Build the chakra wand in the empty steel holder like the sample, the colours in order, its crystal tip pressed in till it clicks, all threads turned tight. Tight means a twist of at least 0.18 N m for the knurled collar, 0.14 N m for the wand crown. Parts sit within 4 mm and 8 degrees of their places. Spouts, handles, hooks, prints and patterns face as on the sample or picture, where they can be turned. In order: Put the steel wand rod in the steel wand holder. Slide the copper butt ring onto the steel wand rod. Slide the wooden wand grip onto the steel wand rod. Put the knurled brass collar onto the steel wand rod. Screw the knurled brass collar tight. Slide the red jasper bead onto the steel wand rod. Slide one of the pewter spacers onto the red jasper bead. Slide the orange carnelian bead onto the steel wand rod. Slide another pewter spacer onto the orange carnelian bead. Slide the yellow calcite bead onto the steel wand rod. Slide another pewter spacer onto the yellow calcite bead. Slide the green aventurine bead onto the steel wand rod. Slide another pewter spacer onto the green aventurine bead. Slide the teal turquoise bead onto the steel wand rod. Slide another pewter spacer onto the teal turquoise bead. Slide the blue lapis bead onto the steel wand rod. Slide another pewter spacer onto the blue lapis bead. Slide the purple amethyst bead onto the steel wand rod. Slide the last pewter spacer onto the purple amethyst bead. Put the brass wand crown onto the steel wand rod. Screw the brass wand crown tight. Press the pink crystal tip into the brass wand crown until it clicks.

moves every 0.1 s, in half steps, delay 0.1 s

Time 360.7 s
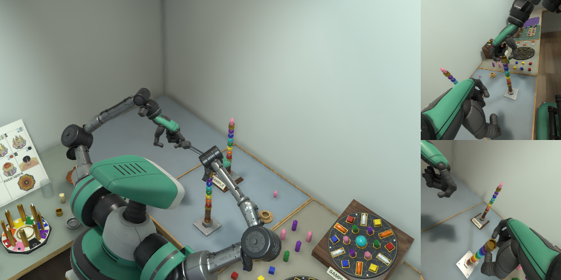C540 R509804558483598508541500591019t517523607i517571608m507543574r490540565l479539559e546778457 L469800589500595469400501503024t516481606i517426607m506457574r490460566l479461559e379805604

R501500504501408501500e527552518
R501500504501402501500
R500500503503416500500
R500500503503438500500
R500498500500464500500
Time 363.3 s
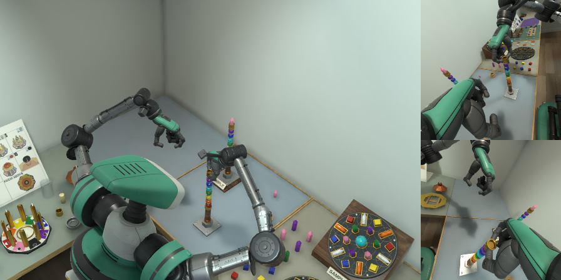C540 R509804558481598497486500599009t518529607i518563608m507543566r490541558l479540553e550785460 L469800589499595469400501503024t516481606i517426607m506457574r490460566l479461559e379805604

R500502497500534500500
R500502497500534500500
R500502497499534499500t501517491m500501499r499501499l500501499e489476486
R499502499499534499500
R499502499499534499500
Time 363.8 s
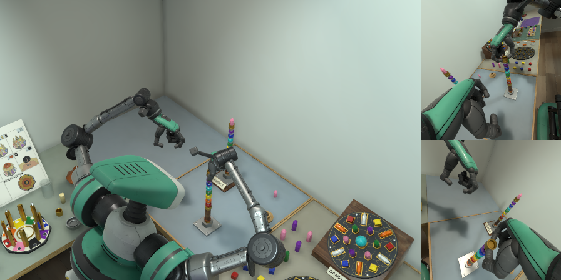C540 R509804558481598503517500599009t518529607i518563608m507544563r490542557l478542552e548780457 L469800589499595469400501503024t516481606i517426607m506457574r490460566l479461559e379805604

R499502499499534501500m500501500r500502499
R500502500499534501500
R500502500499534499500
R499502499499534499500
R499502499499532499500
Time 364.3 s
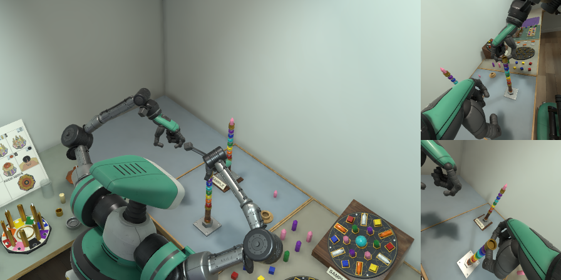C540 R509804558483598509546500589010t518529607i518563608m507545563r490543556l478542551e545775457 L469800589499595469400501503024t516481606i517426607m506457574r490460566l479461559e379805604

R499502499499532499500e492488514
R499502499499534499500
R499502499499534501500e492490523
R499502499500534500500e495494526
R499502499499534499500
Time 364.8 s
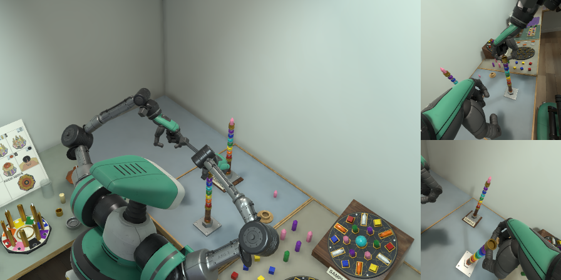C540 R509804558486598514570500571010t518529607i518563608m507545563r490543556l478542551e542772462 L469800589500595469400501503024t516481606i517426607m506457574r490460566l479461559e379805604

R499502499497534500500
R500502500497532500500e489490526
R500502500500520500500
R500502500
hold
